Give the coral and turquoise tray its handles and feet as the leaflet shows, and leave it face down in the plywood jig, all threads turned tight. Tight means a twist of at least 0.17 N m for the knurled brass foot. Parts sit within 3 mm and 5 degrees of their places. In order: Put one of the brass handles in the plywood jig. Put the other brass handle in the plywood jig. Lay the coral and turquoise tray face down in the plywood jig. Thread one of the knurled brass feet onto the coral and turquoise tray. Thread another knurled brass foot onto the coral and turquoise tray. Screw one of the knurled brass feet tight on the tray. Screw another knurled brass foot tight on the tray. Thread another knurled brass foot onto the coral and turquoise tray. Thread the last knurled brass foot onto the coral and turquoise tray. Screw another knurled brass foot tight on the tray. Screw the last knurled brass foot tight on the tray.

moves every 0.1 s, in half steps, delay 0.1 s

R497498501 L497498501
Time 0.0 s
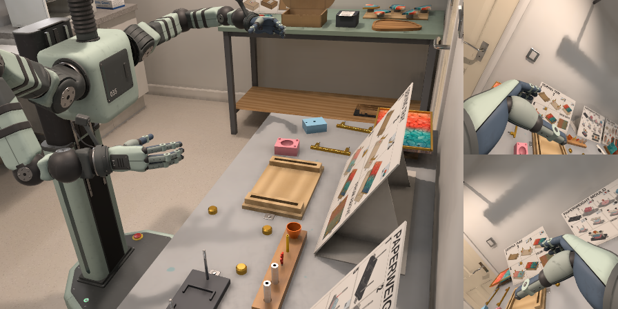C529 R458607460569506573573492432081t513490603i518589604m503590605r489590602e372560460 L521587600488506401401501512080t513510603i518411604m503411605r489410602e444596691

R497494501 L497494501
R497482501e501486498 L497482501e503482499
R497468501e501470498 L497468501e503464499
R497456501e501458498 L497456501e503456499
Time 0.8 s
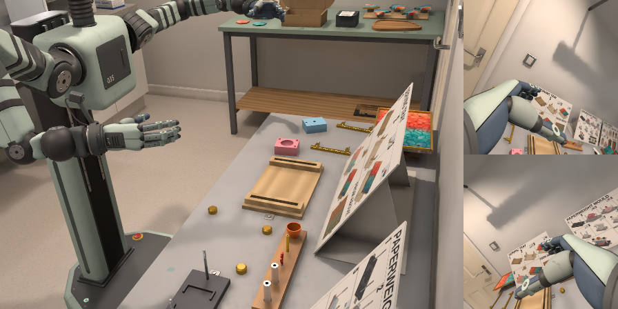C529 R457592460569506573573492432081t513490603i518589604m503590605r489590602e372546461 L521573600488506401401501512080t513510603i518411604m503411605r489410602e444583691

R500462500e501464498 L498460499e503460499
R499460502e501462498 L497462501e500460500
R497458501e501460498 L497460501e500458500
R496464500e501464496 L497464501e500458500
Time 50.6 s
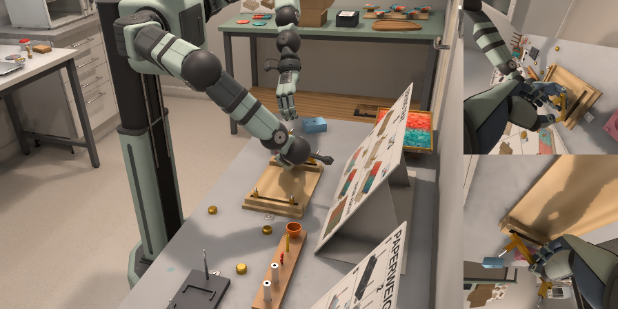C529 R537655528534503594450585515005t513529604i518547605m503546606r489545602e478579488 L534631538524596490538500592026t512480604i518441606m503441605r489441602e537544622

L499498502
R499498502
hold
hold
R499500504 L497502501
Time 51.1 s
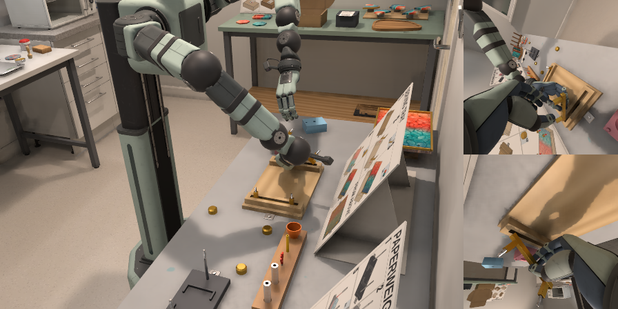C529 R537655528534503594450585516005t513529604i518547605m503546606r489545602e478579488 L534631538525596490538500592026t512480604i518441606m503441605r489441602e537544622

R497502501 L496506499
R497504501 L495508496
L496506494
R499502504 L496506494
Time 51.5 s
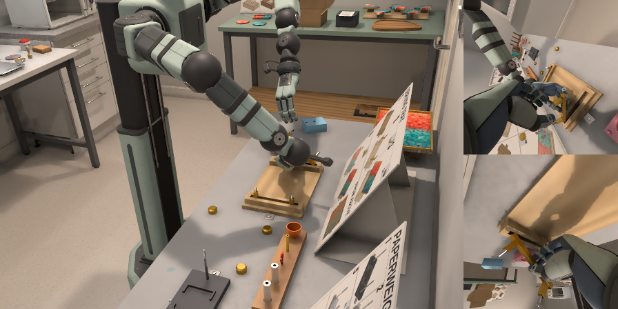C529 R537656528534503594450585515005t513529604i518547605m503546606r489545602e478580488 L533633537524596490538500592026t512480604i518441606m503441605r489441602e537545621

R500500506 L495506496
L497506497
R500498506 L497506497
R500502504 L495506496
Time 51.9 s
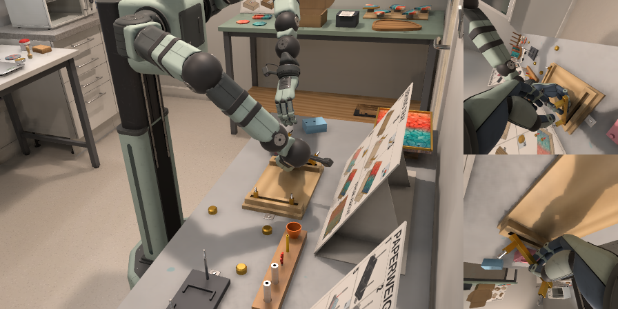C529 R537656529534503594450585515005t512529604i518546605m503546606r489545602e478580488 L533635535525596490538500592026t512480604i518441606m503441605r489441602e537547619

R499508502 L495506496
R500510500 L495506496
R502510501 L495506496
R502506501 L498506495
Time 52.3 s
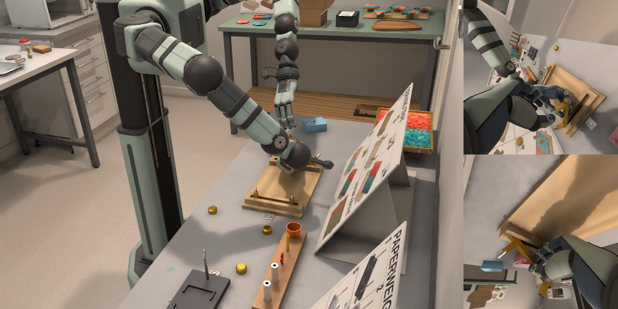C529 R537659529534503594450585516005t512529604i518546605m503546606r489545602e479583489 L532636534525596490538500592026t512480604i518441606m503441605r489441602e536548617

R502502501 L497506497
R499500502501500498500 L496504499
hold
R499498502500500500500
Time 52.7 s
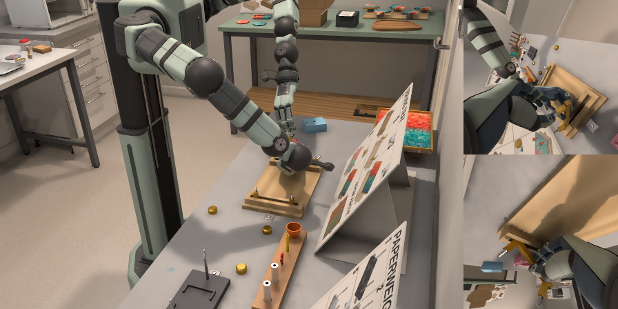C529 R537659529534502594450585516005t512529604i518547605m503546606r489545602e479584490 L532638533525596490538500592026t512480604i518441606m503441605r489441602e536549616

hold
L499500504
L503512503
L506526500
L506530500
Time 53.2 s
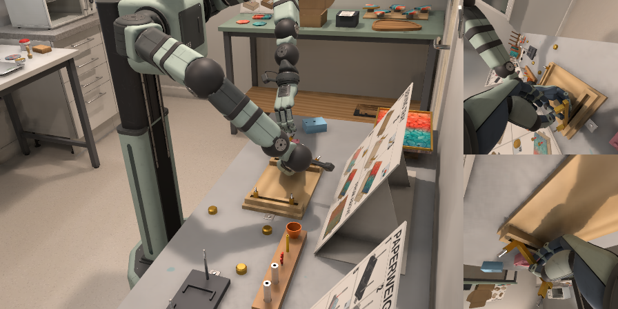C529 R538659529534502594450585516005t512529604i518547605m503546606r489545602e479584490 L533640532525596490538500592026t512480604i518441606m503441605r489441602e537551615

L506528502
L506522500
L502516501
L501508503
